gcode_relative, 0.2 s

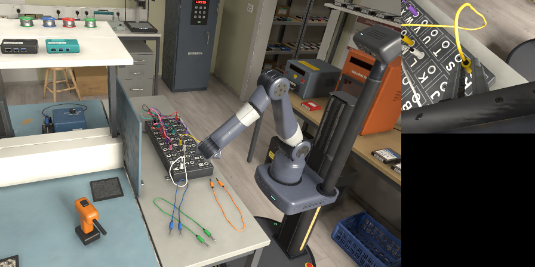R 408 -151 116, -38 -66 -65, -86 51 -2, 12. Base. Camera 997 852 924, -40 -75 -52, -91 41 12

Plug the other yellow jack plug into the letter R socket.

G91 G1 X-1.0 Y-0.9 Z-3.5 A-0.1 B1.0 C0.0 S0.2
